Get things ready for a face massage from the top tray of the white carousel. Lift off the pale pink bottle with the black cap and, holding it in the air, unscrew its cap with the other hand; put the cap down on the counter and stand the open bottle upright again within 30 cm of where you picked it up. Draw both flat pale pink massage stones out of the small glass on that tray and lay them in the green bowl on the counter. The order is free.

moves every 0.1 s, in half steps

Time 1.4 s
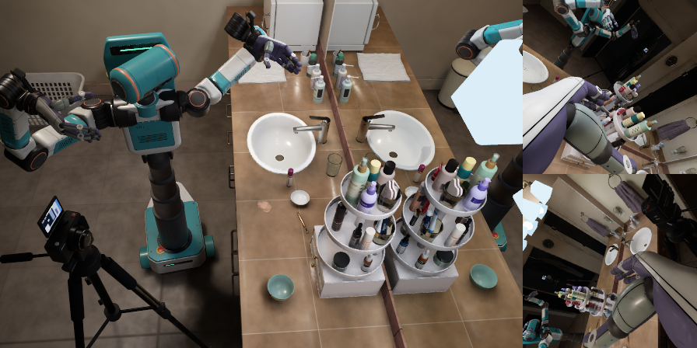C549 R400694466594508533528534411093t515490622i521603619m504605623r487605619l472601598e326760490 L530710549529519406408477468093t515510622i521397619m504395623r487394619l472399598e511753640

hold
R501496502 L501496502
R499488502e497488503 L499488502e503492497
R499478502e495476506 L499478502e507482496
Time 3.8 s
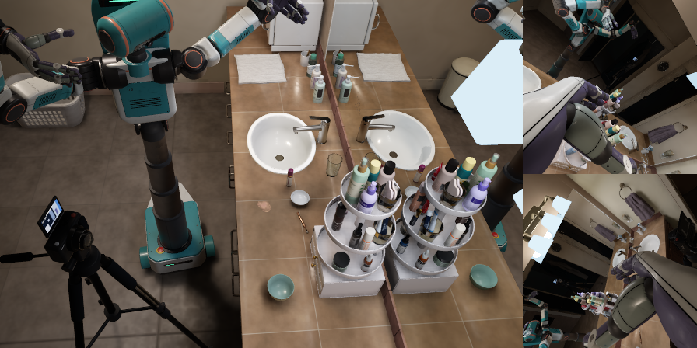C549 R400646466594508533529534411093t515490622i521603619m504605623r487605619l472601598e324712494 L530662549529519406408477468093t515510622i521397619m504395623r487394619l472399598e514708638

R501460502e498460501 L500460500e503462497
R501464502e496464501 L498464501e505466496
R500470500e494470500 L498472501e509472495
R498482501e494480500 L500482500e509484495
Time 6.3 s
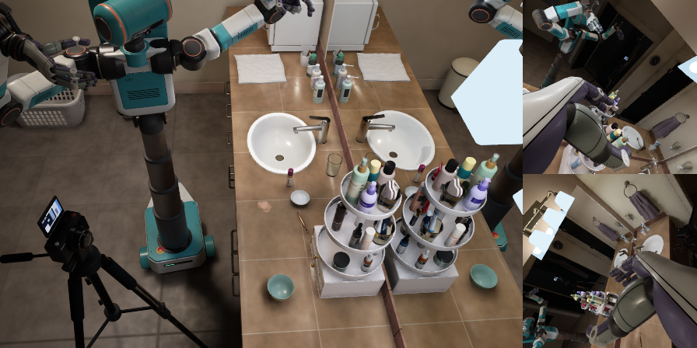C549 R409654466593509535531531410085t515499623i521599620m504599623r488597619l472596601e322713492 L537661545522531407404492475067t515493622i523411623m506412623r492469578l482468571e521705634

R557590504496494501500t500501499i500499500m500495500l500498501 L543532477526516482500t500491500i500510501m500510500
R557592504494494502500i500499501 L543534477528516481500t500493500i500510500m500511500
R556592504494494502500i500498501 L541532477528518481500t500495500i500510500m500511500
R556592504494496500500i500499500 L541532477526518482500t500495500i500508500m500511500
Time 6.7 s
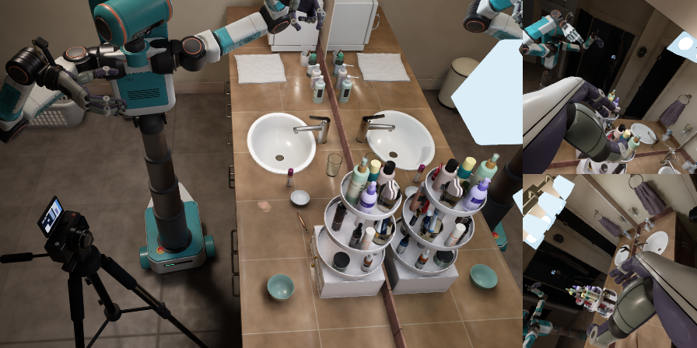C549 R422675467592512539534528410080t515501622i521597621m504595623r488595620l472594602e322727490 L547669540515547413401510488044t515484622i523424623m506426623r492469578l482468571e525713629

R557592502494496500500i500497501 L541534477528516481500t500494500i500509500m500505500
R557594502494494502500t500510501i500496501m500497500 L541532477527516479500t500493500i500507500m500505500
R556592504494494502500t501523499i500490502m500493500 L541532475527516479500t500493500i500506500
R556592504494494502500t500498500i500499500m500501500 L541532475528516481500t500497500
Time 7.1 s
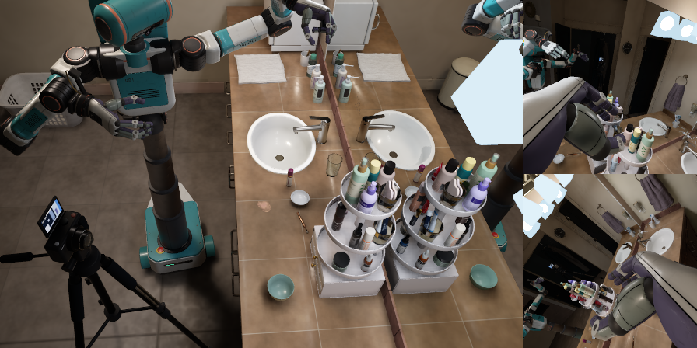C549 R435696468590514542538523410060t516515622i521590623m504590623r488595620l472594602e325739489 L556677535513563423403525505029t515476622i523432623m506432623r492469578l482468571e527716628

R557592504494496502500m500503500 L541532475526518482500t500495500
R557592504494496500500 L541532475526518482500t500497499i500502499m500502499l501500499
R556592504494496500500 L541534477528516481500t500496500i501500500m501500500l501500500
R556592506494496502500 L539534476527516479500i500499500
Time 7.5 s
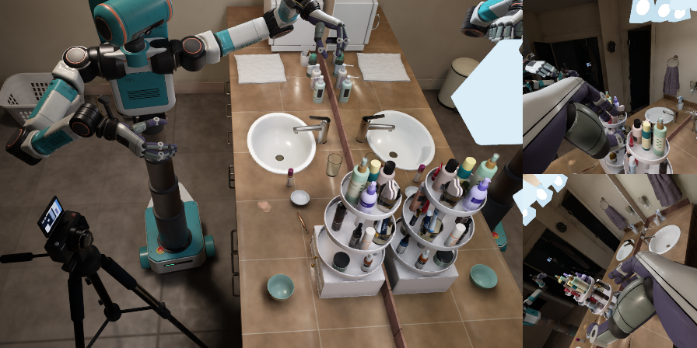C549 R448717469588516544541519411077t515501622i521594622m504594623r488595620l472594602e330751489 L565685529513576437410536524024t516473622i524434623m507433623r492469578l482468571e528717625

R554592507494498502500 L539532476525518480500i500499500m500499500
R553594509494500502500 L539532476526518482500
R553594511493502504500 L539534476528516481500
R554592513493502504500 L540534473527516479500
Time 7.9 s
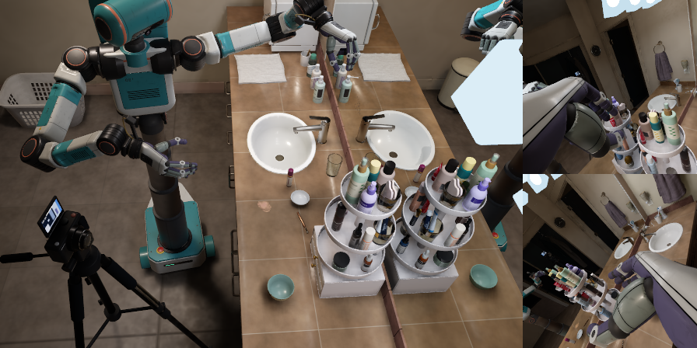C549 R460739471588521543541516410078t515501622i521594622m504594623r488595620l472594602e336762491 L574693524517586452420541544024t516472622i524433623m506433623r492469578l482468571e531718619

R552592513494502502500 L540534473527518479500
R552594512494502502500 L538534474528518481500
R552594512492502502500 L539534476526516482500
R553594511492502502500 L540538473524516482500l500499500
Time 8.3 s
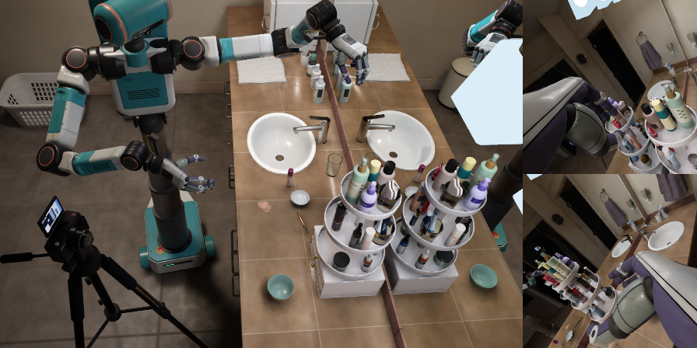C549 R472760474588524541540511409078t515501622i521594622m504594623r488595620l472594602e344774495 L584702519524591467433540563024t516472622i524433623m506433623r492469578l482468571e535726605

R554594513495502504500 L540544467520520483500
R552592513495502504500 L539550463515522487500
R550590514492502502500 L540558459506526492500
R551590518492502502500 L541566456497528497500
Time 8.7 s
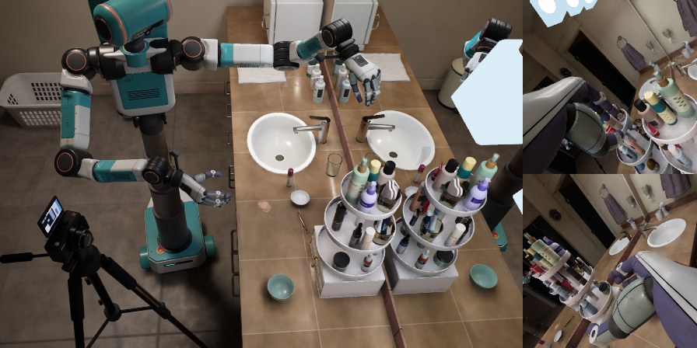C549 R484781477588528539539508408078t515501622i521594622m504594623r488595620l472594602e354783501 L593714510526592470450539577024t516472622i524433623m506433623r492469578l481467571e536733595

R546580515494502502500 L542574454492530500500
R540570509495502504500 L539580449489532503500
R527552500 L525588453486534502500
R515532502498502501500 L513594467487532500500
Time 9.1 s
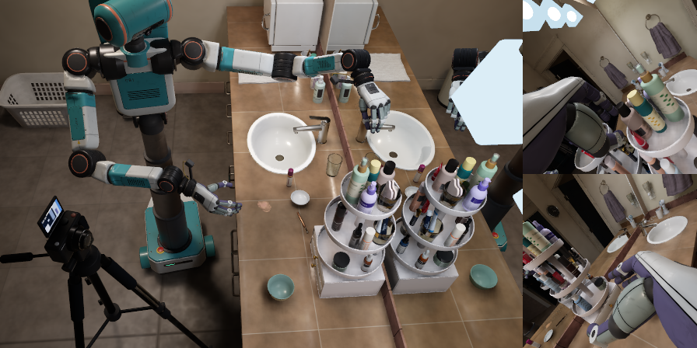C549 R492795478588531537538505407078t515501622i521594622m504594623r488595620l472594602e362789506 L600734499515589457469545584024t516472622i524433623m506433623r492469578l481467571e536741589

R506514505 L504596486489530497500
L496596495488528495500
R501498502 L494588494489524497500
L496576487493518498500
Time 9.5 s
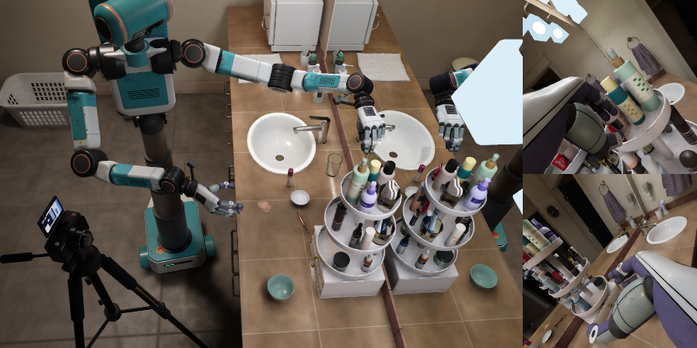C549 R493796479588531537537505407078t515501622i521594622m504594623r488595620l472594602e363790508 L599754497507585447487553584024t516472622i524433623m506433623r492469578l481467571e534752586

L496556480495512497500
L497538478
R498498501 L499520482500502500500
L500510487
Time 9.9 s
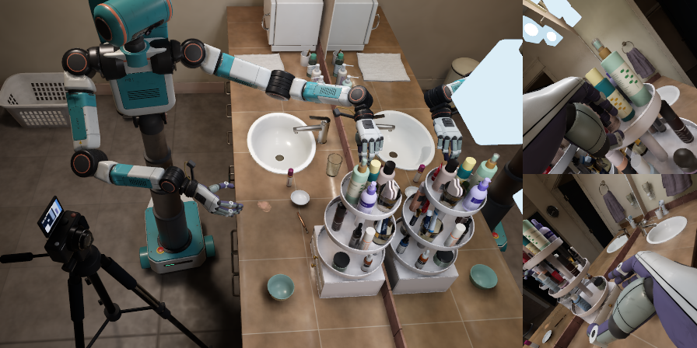C549 R492796478588531537537505407078t515501622i521594622m504594623r488595620l472594602e363790508 L599762492505584446491555583024t516472622i524433623m506433623r492469578l481467571e532756581

L501504496
hold
hold
hold
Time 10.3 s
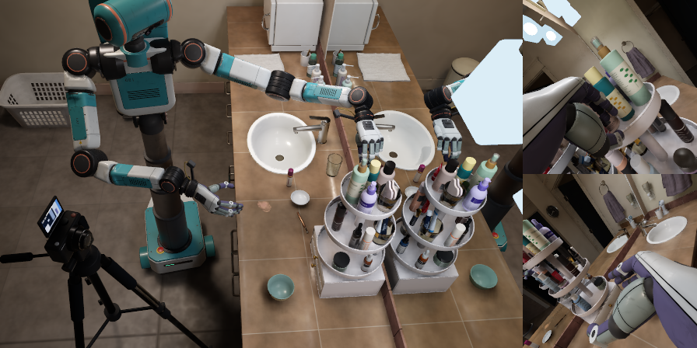C549 R492796479588531537537505407078t515501622i521594622m504594623r488595620l472594602e363790508 L599762492505584446491554583024t516472622i524433623m506433623r492469578l481467571e532756580

hold
hold
hold
R497498503 L499496502
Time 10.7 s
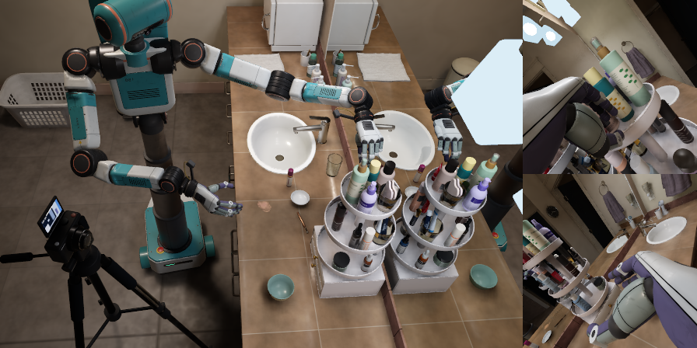C549 R492796479588531537537505407078t515501622i521594622m504594623r488595620l472594602e363790508 L599762492505584446491554583024t516472622i524433623m506433623r492469578l481467571e532756580

R498498501
hold
R501498502 L499498502
hold
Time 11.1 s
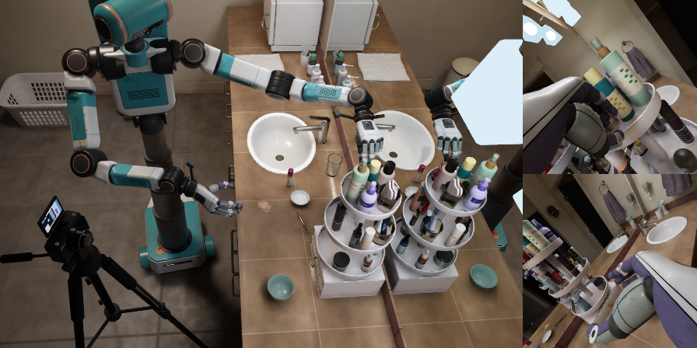C549 R492796479588531537537505407078t515501622i521594622m504594623r488595620l472594602e363790507 L599762492505584446491554583024t516472622i524433623m506433623r492469578l481467571e532756580

L501502502
L499508498500502500500
L501514496
L503520497499502498500
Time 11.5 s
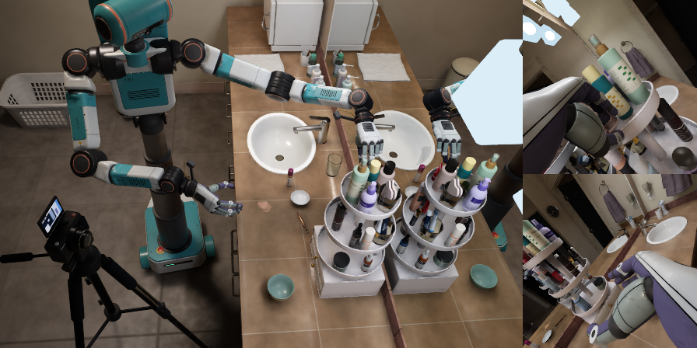C549 R492796479588531537537505407078t515501622i521594622m504594623r488595620l472594602e363790508 L600764491505584446492554583024t516472622i524433623m506433623r492469578l481467571e532756579

L504524499
L502522499500502500500
L500518500
L500512500
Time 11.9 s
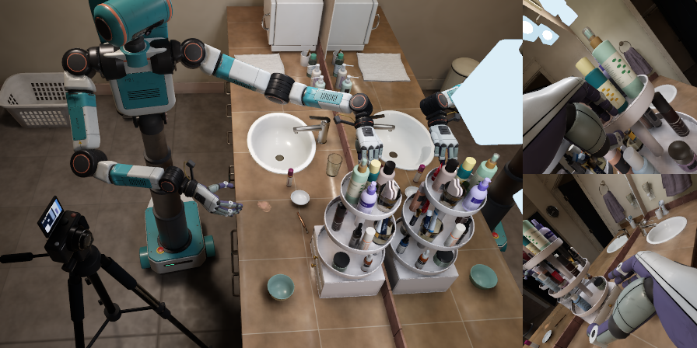C549 R492796478588531537537505407078t515501622i521594622m504594623r488595620l472594602e363790508 L600769491505584446493555583024t516472622i524433623m506433623r492469578l481467571e531757577

L501508502
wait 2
Lt499498499m500501500
Lt499494500i500504500m500504500
Lm500504500
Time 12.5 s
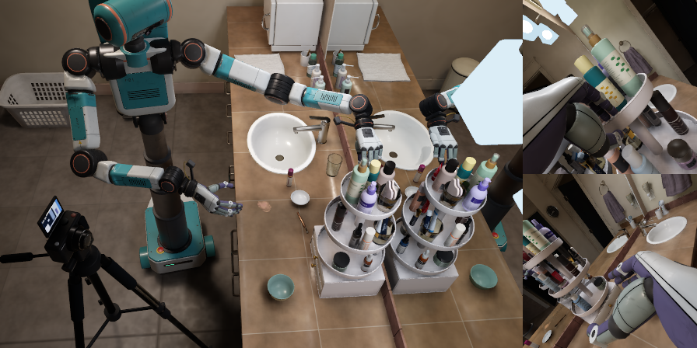C549 R492796479588531537537505407078t515501622i521594622m504594623r488595620l472594602e363790508 L600770491505584446493555583020t515469622i524434623m506434623r492469578l481467571e531757577

Lt500496500i500505500m500504500
L498498501t500496499i500505499m500504500
Lt500496500m500504500
R499498502 L499498504i500498500m500504500
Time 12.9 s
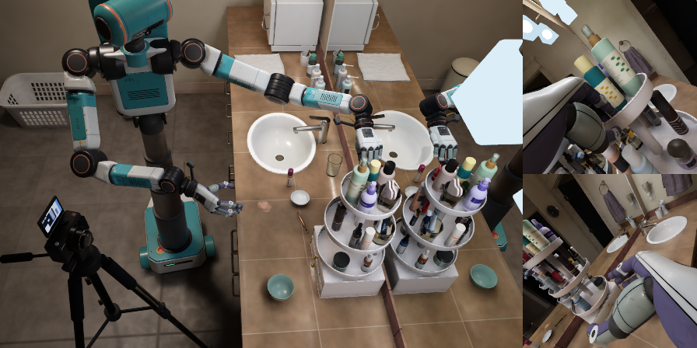C549 R492796479588531537537505407078t515501622i521594622m504594623r488595620l472594602e363790508 L600770491505584446493555583010t515464622i524438623m506439623r492469578l481467571e531757578

L501498502t500497500m500499500
L499498498t500496500i500499500m500500499
Lt500496500
Lt500496500i500499500
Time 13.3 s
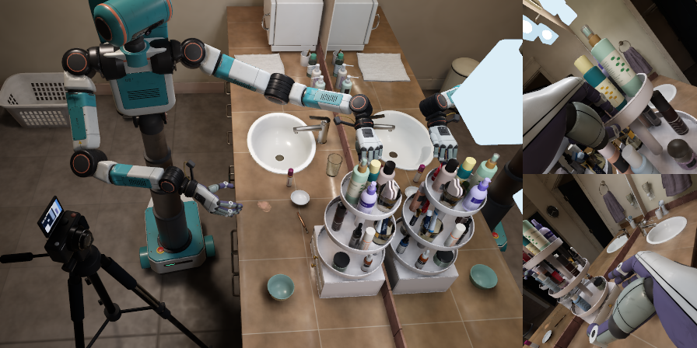C549 R492796478588531537537505407078t515501622i521594622m504594623r488595620l472594602e363790508 L600770491505584446493555584008t515460622i524436623m506439623r492469578l481467571e531757577

Lt500498499i499500500m500501500l501500500
L498498501t501494497i499503500m500504499r500500497l501501498
L499498502t501495497m500503499r500501496l502501496
Lr500501496
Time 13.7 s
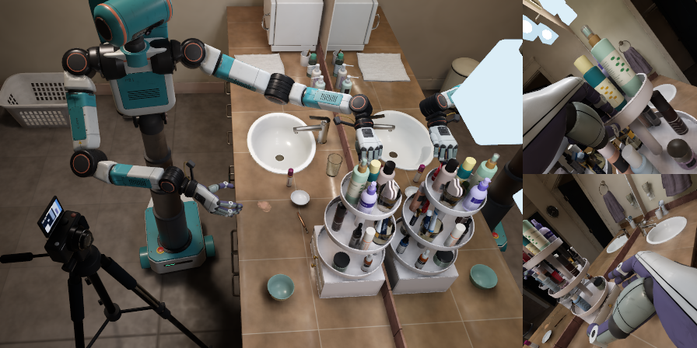C549 R492796478588531537537505407078t515501622i521594622m504594623r488595620l472594602e363790507 L600770491505584446493555584005t515459622i523438623m506440622r492469576l482468568e531757577

L498498501500496500500m500502499r500501496l501501496
L494498500500492500500t500494498m500503499r500501496l501501496
L487498500500486500500t501493497i500502499r500501496l501501496
L481498499500480500500m499504499r500501496l501500496
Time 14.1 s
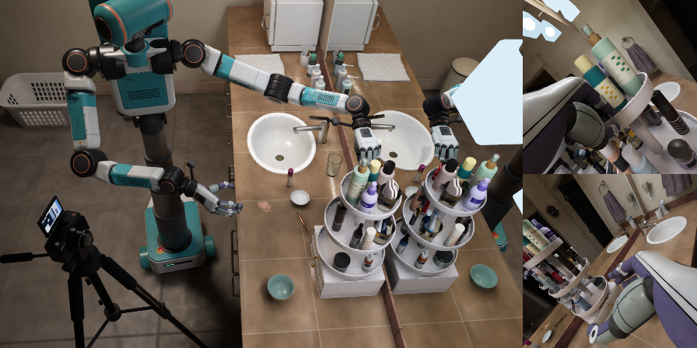C549 R492796479588531537537505407078t515501622i521594622m504594623r488595620l472594602e363790508 L599770491508584446488554583004t515459621i523438623m507440622r492471571l483470563e530761582

L476498497500474500500t501493498r500501496l501500497e497520559
L471498494500470500500t501493498i500502500r500501496l501500497e498510563
L468498491500468500500r500501496l501500497
L467498487498466501500t501492497m500505498r500500496
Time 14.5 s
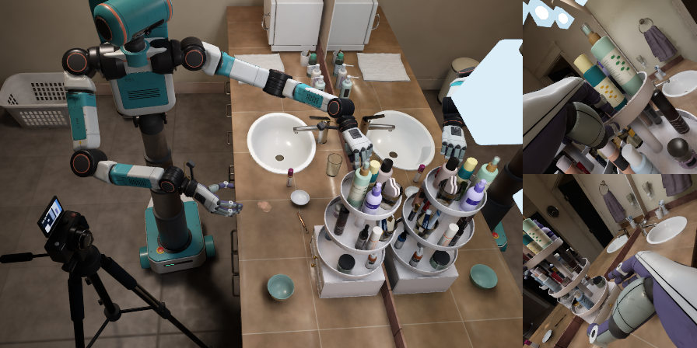C549 R492796479588531537537505407078t515501622i521594622m504594623r488595620l472594602e363790508 L594770490520584450470554579004t515458621i523438623m506440623r492472567l483470559e530763595

L466500485498466501500t501491496i500504499m500506497
L468500483498466501500l500499499
L471500481500464500500t502490496i499505499m500506498r499499498
L475498480500462500500
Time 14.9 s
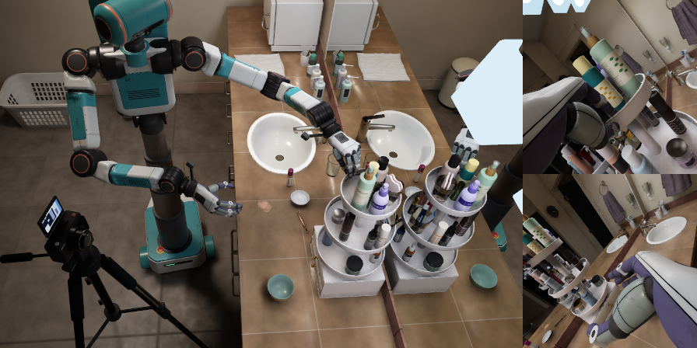C549 R492796478588531537537505407078t515501622i521594622m504594623r488595620l472594602e363790508 L587770486533584457450554568003t515458621i524438623m506441622r492471565l483469557e527769594

L478498477500462500500r499500498
L479498479500464500500
L481500479500464500500
L482500476500464500500
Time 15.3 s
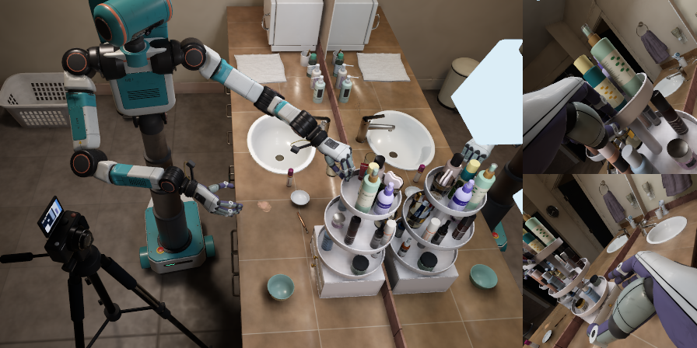C549 R492796479588531537537505407078t515501622i521594622m504594623r488595620l472594602e363790508 L583770481543584467433554551003t515458621i523439622m507441623r492471564l483469556e522778581

L481500472499464498500
L482500470499464498500
L484500467500464500500
L488500468500464500500
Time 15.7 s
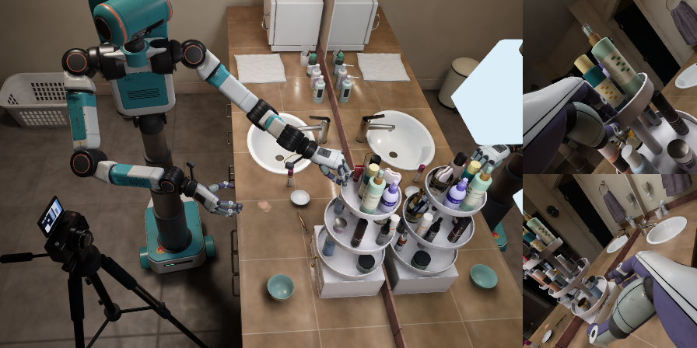C549 R492796479588531537537505407078t515501622i521594622m504594623r488595620l472594602e363790508 L579770475550584480422554530003t515458621i523439622m507441623r492471564l483469556e515780564

L491500469502466499500
L493500469502466499500
L496500468500464500500
L498500467499464498500
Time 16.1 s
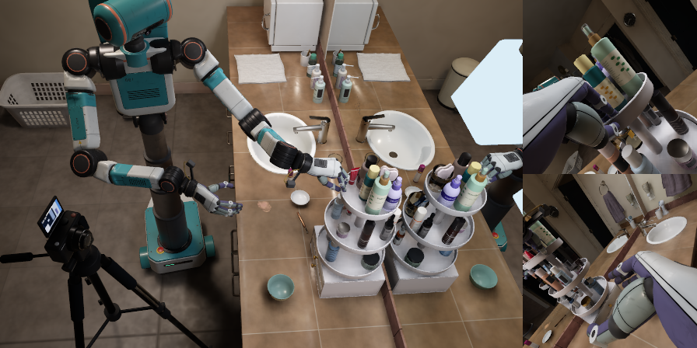C549 R492796479588531537537505407078t515501622i521594622m504594623r488595620l472594602e363790508 L578770469554584495416554508003t515458621i523439622m507441623r492471564l483469556e508776546

L498500467499466498500
L501500470500468500500
L503498474500472500500
L502498479500478500500
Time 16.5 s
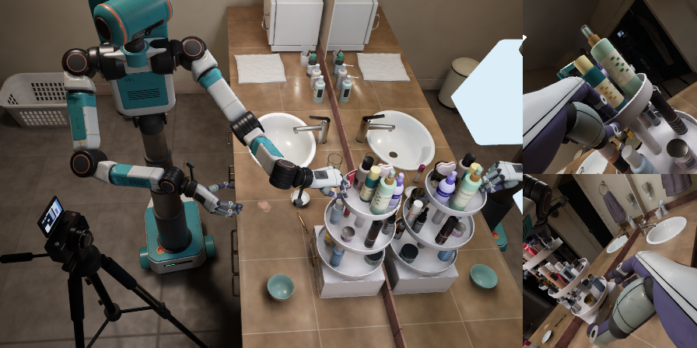C549 R492796478588531537537505407078t515501622i521594622m504594623r488595620l472594602e363790508 L578770462554584508417554487003t515458621i523439623m507441623r492471564l483469556e501764530

L502498491500484500500
R499498504 L501498498499490498500
hold
R499500496 L500498494500500500500
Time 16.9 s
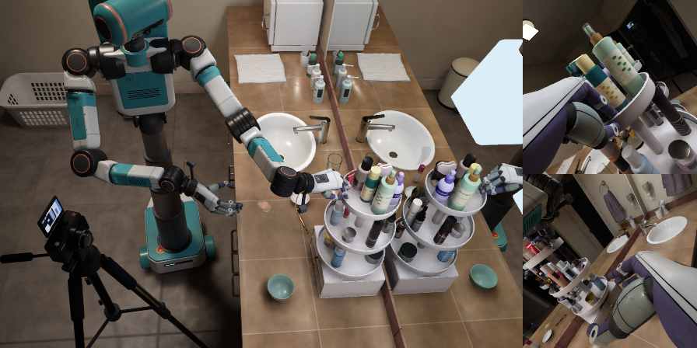C549 R492796479588531537537505407078t515501622i521594622m504594623r488595620l472594602e363791508 L578770461553584513419555480003t515458622i523440622m507441623r492471564l483469556e498756525

hold
hold
hold
L499498502
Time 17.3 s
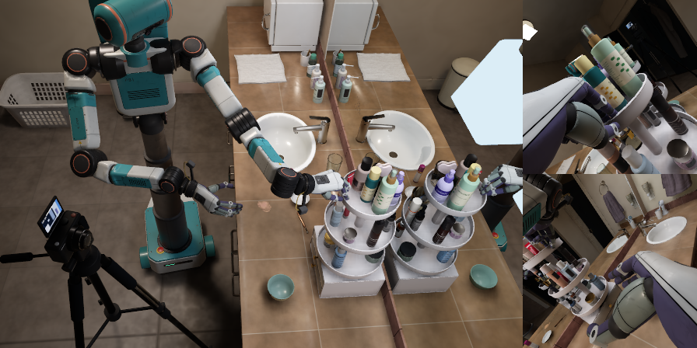C549 R492796478588531537537505407078t515501622i521594622m504594623r488595620l472594602e363790508 L578770460553584513419554480003t515458621i523439622m507441623r492471564l483469556e498755524

L499498504t500495498i500502499m500503498r500500499
Lt500499500i500501500m500501500r500500499
L499498502t500501500i500499500m500499500r499500500l499500500
Lr499500500l499500500
Lt500501499i500499500m500499499r500500499l501500500
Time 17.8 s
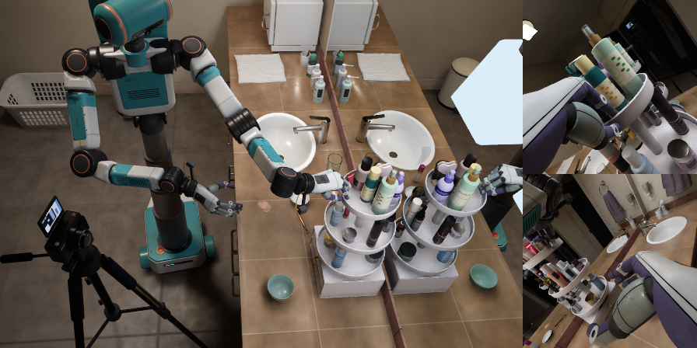C549 R492796479588531537537505407078t515501622i521594622m504594623r488595620l472594602e363791508 L578770460553584513419554480006t515460622i523438623m507440623r491471564l482469556e498756524

R500498500 Lt500501500i500499500m500499500r501500500l501500500
Lt500505500i500496500m500495500
Lt500509500i500495500m500494500r500499505l500500506
Lt500508500m500496500r499499506l500500509
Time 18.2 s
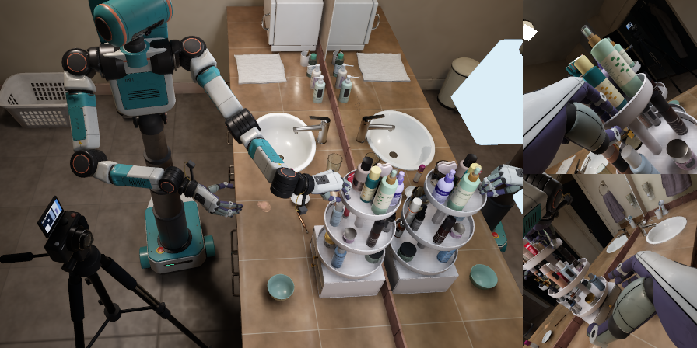C549 R492796478588531537537505407078t515501622i521594622m504594623r488595620l472594602e363790508 L578770460553584513419554480017t515466621i523434623m507434623r492471567l482469559e498756524

Li500499500m499500500r499498510l500499510
L500498500i500501500l500499504
L502494501i500502500m500501500r500499506l500499502
L499484502r500499503l500499502
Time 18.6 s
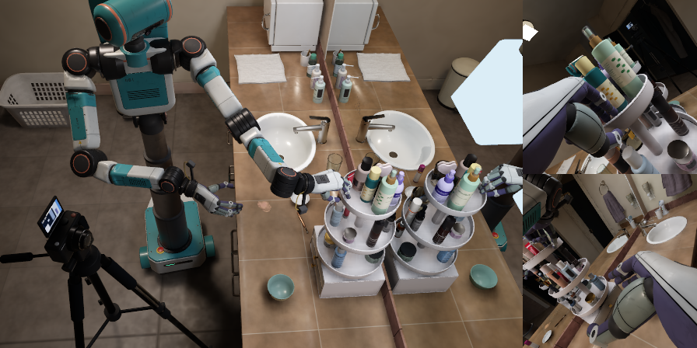C549 R492796478588531537537505407078t515501622i521594622m504594623r488595620l472594602e363790508 L578769460553584513419555480019t515469622i523434623m506435623r491469576l482468566e498755524

L494476502r500499502l500499505
L490464501
L485452500496504501500
L485442505493510504500t500504500i501497500m500496500
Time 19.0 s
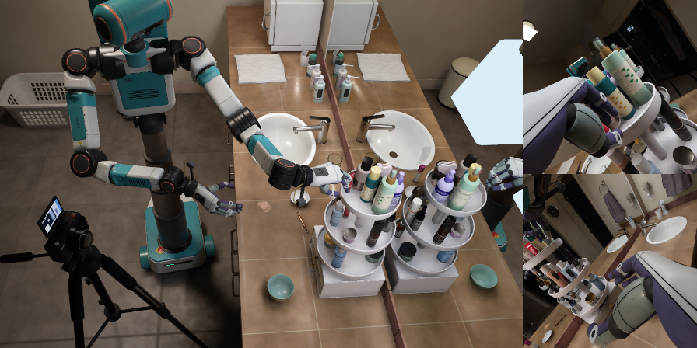C549 R492796478588531537537505407078t515501622i521594622m504594623r488595620l472594602e363790507 L576760460552585510418553481019t515469622i523435623m506435623r491468578l482467570e498755524

L489438514491514505500t500508500i501493500m500493500
L498434521485518507500t500510500i500490500m500490500e532514530
L506430527482524510500t500511500i500490500m500490500
L513430529480528510500
